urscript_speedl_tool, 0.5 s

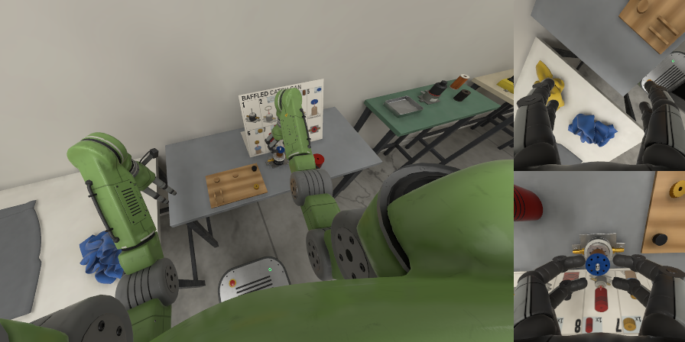R 108 633 527, 0 100 1, -95 0 -30, 35, tips 19 -25 130, 18 26 131, -18 26 130, -18 -26 131. L -359 541 289, -10 97 24, 81 22 -54, 126, tips 18 74 147, 18 -74 147, -18 -74 147, -18 74 147. Base. Head -17 57. Camera 737, 0 84 54, 100 0 0

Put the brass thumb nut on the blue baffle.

speedl(in_tool([0.074, 0.106, -0.026, 0.15, -0.50, -0.90]), a=5) # right
rq_move(183) # right
set_thumb([0.000, 0.000, 0.000]) # right
set_index([0.000, 0.000, 0.000]) # right
set_middle([0.000, 0.000, 0.000]) # right
set_ring([0.000, 0.000, 0.000]) # right
speedl(in_tool([0.000, 0.000, 0.000, 0.00, 0.00, 0.00]), a=5) # left
rq_move(0) # left
set_thumb([0.000, 0.000, 0.000]) # left
set_index([0.000, 0.000, 0.000]) # left
set_middle([0.000, 0.000, 0.000]) # left
set_ring([0.000, 0.000, 0.000]) # left
set_base([0.000, 0.000, 0.000])
set_head([0.00, 0.00])
